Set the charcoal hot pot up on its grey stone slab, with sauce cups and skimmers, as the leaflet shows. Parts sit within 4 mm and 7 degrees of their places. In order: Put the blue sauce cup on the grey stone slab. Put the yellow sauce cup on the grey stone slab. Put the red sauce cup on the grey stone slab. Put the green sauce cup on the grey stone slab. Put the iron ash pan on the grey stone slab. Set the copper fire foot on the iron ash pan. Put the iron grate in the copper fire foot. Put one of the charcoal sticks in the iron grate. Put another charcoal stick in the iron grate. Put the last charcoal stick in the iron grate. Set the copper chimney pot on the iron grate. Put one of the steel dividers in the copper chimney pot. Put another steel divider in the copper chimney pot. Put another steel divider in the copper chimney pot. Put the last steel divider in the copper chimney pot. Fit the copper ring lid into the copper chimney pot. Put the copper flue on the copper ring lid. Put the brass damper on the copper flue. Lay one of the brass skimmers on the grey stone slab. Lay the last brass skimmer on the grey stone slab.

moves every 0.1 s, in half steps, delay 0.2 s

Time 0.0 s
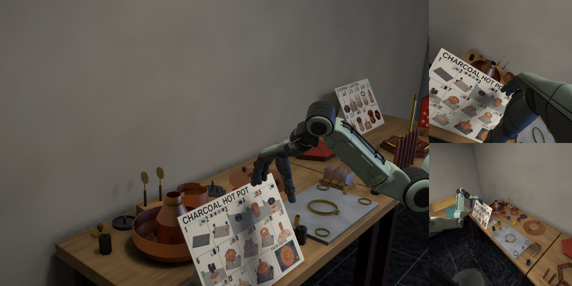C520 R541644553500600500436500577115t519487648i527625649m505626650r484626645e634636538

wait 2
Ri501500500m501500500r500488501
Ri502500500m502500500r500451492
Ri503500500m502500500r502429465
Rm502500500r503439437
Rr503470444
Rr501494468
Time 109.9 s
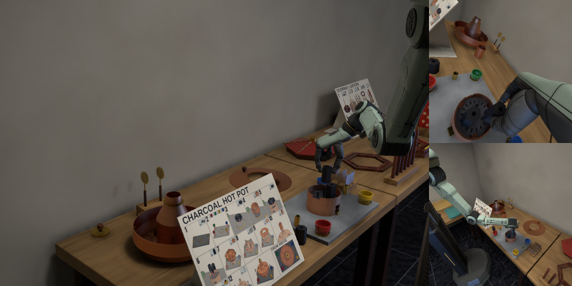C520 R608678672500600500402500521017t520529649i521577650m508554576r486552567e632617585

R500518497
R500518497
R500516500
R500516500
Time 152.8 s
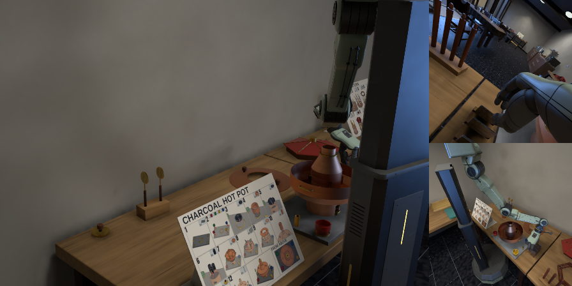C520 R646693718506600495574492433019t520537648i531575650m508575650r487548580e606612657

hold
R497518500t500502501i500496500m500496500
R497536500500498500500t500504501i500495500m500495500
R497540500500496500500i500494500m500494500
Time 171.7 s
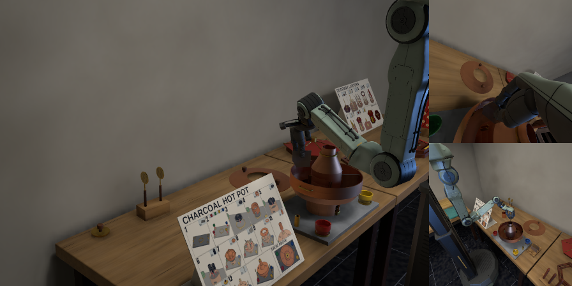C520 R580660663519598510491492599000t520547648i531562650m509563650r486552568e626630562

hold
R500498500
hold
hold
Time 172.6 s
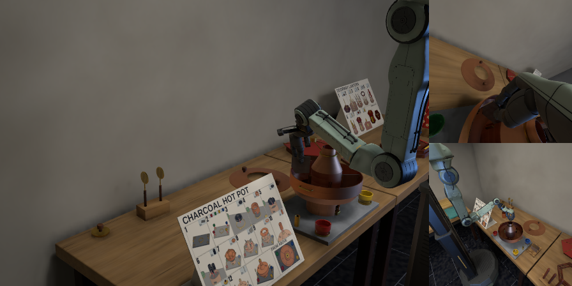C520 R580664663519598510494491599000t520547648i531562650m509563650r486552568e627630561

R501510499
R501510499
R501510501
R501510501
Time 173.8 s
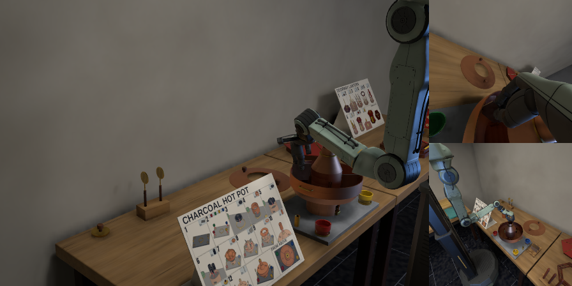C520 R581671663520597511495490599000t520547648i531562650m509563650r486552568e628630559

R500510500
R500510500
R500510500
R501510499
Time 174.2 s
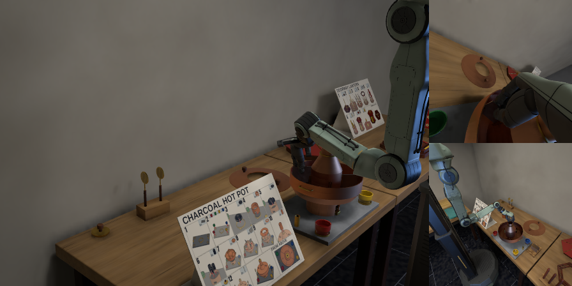C520 R582674663520597511495490599000t520547648i531562650m509563650r486552568e628630559

R501510499
R500510500
R500510500
R500510500
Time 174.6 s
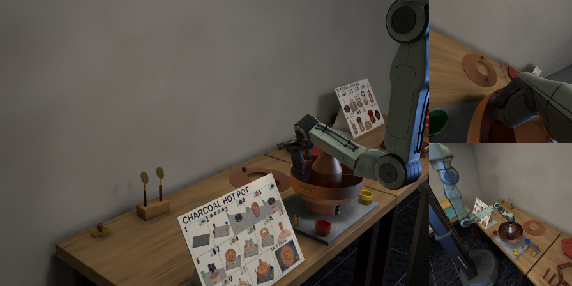C520 R582676663520597511495490599000t520547648i531562650m509563650r486552568e629630559

R500512500
R500510500
R500510500
R500510500
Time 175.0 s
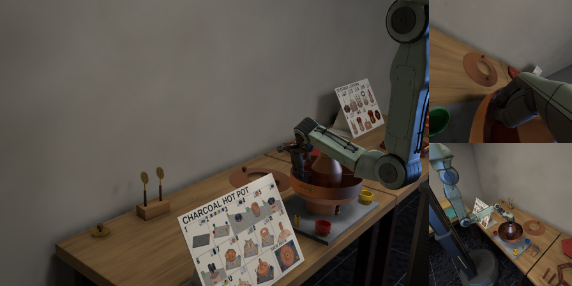C520 R582679663520597511495490599000t520547648i531562650m509563650r486552568e629630559

R501510499
R500510500
R500508500
hold
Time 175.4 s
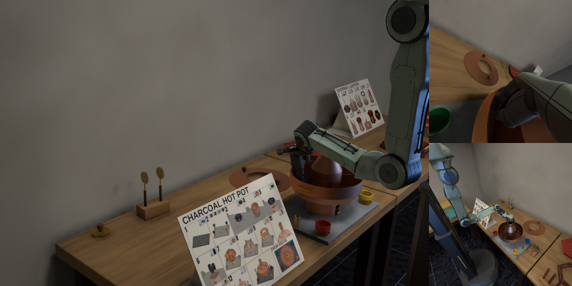C520 R582681663520597511495490599000t520547648i532563650m509563650r486552568e629630559

hold
hold
Rt503516494i497492496m498492496
R499500499t501504499i499498499m500498499
Rt500499500i500501500m500501500
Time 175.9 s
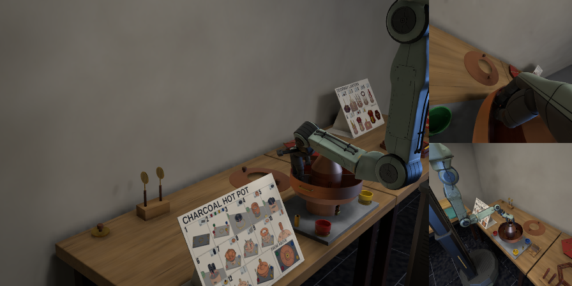C520 R582682663520597511495490599000t520547648i531563650m508563650r486552568e629630559

hold
Rt500499500i500501500m500501500
hold
Rt501497500i500504500m500503500
R500496500t501492500i501510499m500509499r500498504
R501476501t500490500i500512499m500511499r500497508
R503452503500498500500t499494500i499508500m500507500r500497508
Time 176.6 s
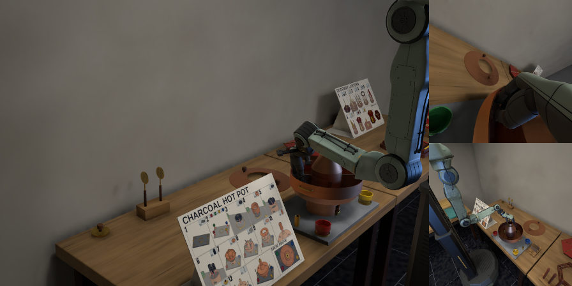C520 R582681663520597511495490599004t520543648i531566650m509567650r486552568e629630559

R504432513500490500500t499499500i499503500r500499507
R509424530500482500500r500499505
R519436561499478499500i500499500m499500500
R528458589499478499500
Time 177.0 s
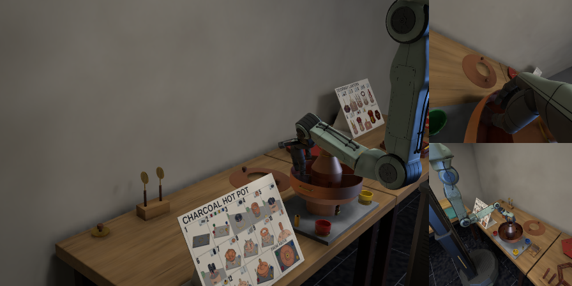C520 R582670665519597512490490599020t519536648i531576650m509576650r487549577e628630560

R532484604500478500500
R536504609500476500500
R545512606500476500500
R554514601500476500500
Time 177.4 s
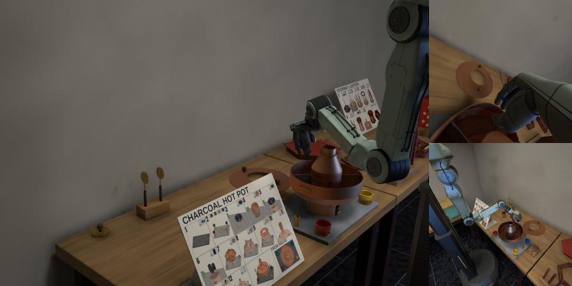C520 R589663685517598514473491596019t519537648i531575650m508576650r487548579e622629573

R562516592501476499500
R571518587503476500500
R581520580501476501500
R588520571500476500500
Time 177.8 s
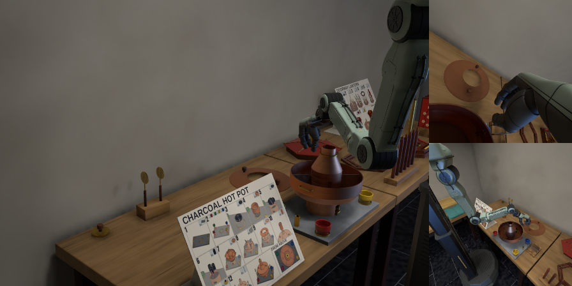C520 R601666706515598516455492589019t519537648i531575650m508576650r487548579e623626590

R590526564501476499500
R587536558501478499500
R572548545500480500500
R554558534500482500500
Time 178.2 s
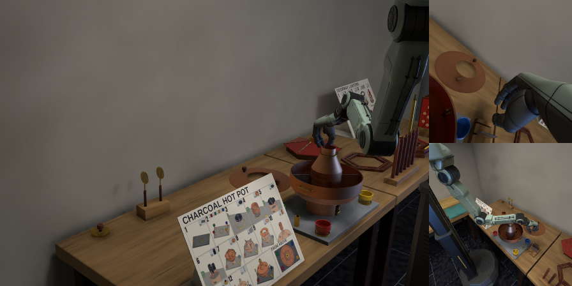C520 R621671722512598519439492579019t519537648i531575650m508576650r487548579e631620606

R538564522501484499500
R524566513501486499500
R511560506501488499500
R506548503500490500500
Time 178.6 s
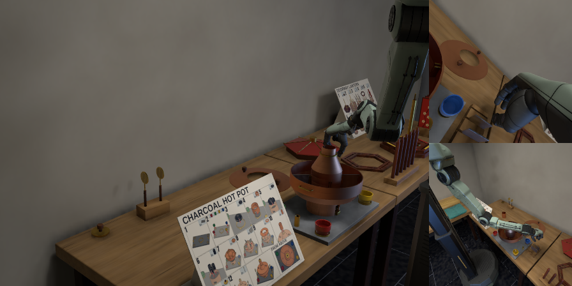C520 R632686729509598520428492569019t519537648i531575650m508576650r487548579e637613617

R501532499500492500500
hold
R499502499
hold
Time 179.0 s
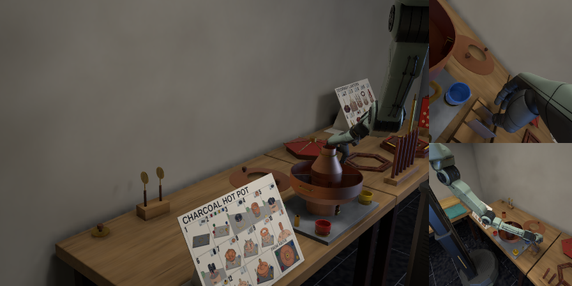C520 R633693729508598521424492565019t519537648i531575650m508576650r487548579e639610622

hold
R499510501t500503500i500496500m500497500
R499528501499502499500t500504500i500495500m500495500
R499536501t500504500i500495500
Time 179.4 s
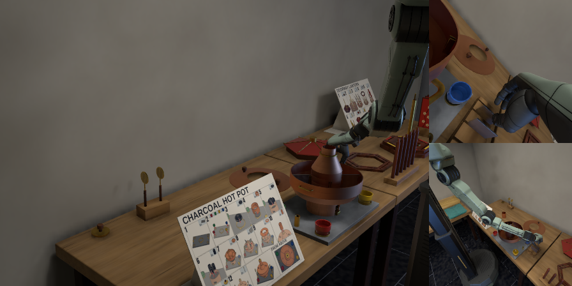C520 R633693729508597521424492565019t519537648i531575650m508576650r487548579e639609623

R499536501t500504500i500495500m500495500
R500528503t500504500i500495500m500495500
R500520500t500504500i500495500m500495500
R500510497t500504500i500494500m500495500
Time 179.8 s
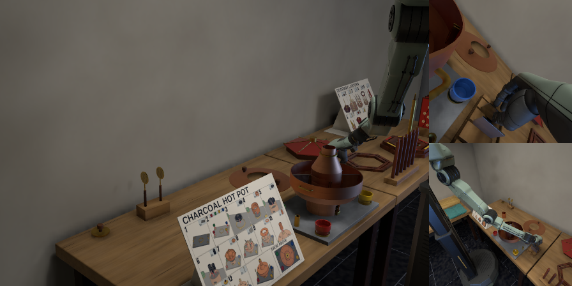C520 R633701730508598520425493566008t519542648i531569650m508570650r487548579e640604629

Rt500504500i500495500m500495500
Rt500499500i500498500m500499500
Rt501510497i498495498m500497498r500500499
R500502500t502520492i497491495m499493495r500500496
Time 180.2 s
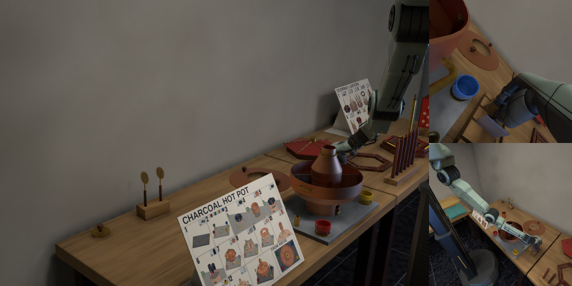C520 R633703730508598520425493566000t519545649i531564651m508564650r487548579e640603630

Rt503527489i497488494m499489494
Rt503525490r500500496
Ri497487495r500500497
Rr500500497
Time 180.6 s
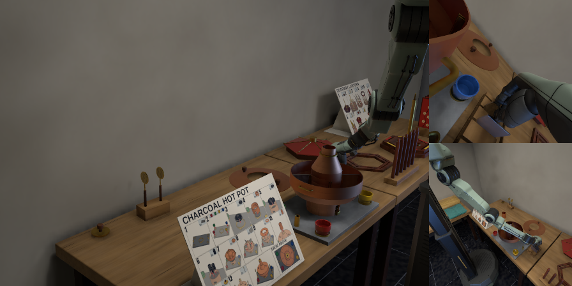C520 R633703730508598520425493566000t519547648i531563650m508564649r487548576e640603630

R499488501m499489494r500501497
R499470501r500501497
R500454500
R500440497r500501497
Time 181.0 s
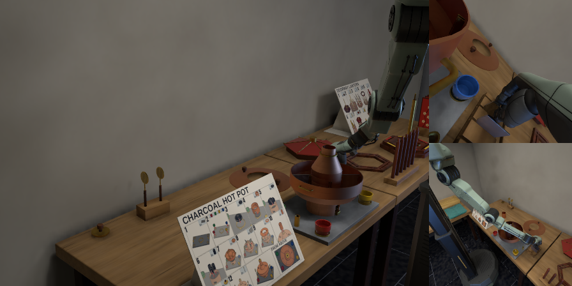C520 R633701730508598520425493566000t519547648i530563650m508564649r487549572e639605627

R500430497
R502424496
R500416494r500502498
R500408492
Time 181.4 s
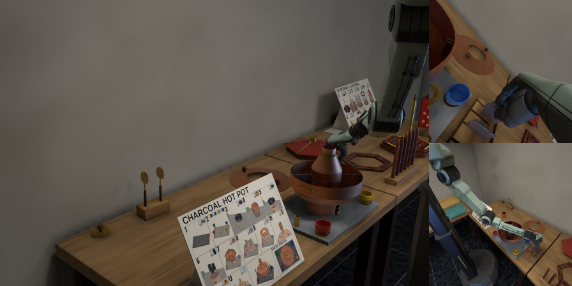C520 R633687729509597521425493566000t519547648i530563650m507564649r487550569e638612619

R501404480
R502400470
R501406455
R503414442
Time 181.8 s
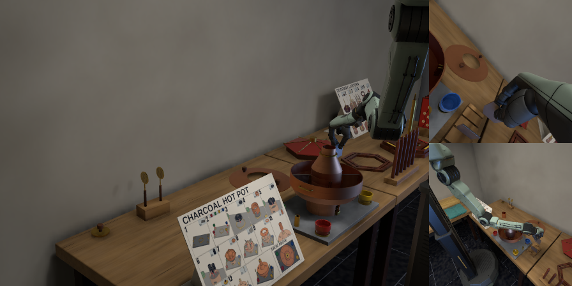C520 R633667726509597521425493566000t519547648i530563650m507564649r487552567e637616613

R504428425
R506446407
R503464393499492501500
R498476387499478501500
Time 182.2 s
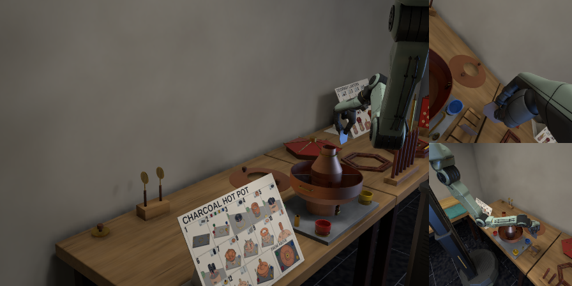C520 R634649712509597521425492566000t519547648i530563650m507564649r487552567e636622601

R494484385497470500500
R485486385497468500500
R474486387496468501500
R464486391496468501500
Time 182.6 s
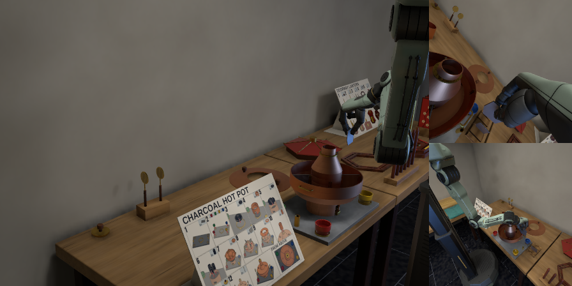C520 R632644683505597523414492551000t519547648i530563650m507564649r487552567e634627586

R455486394496466501500
R448486398497466500500
R444496399497468500500
R441510402497468503500
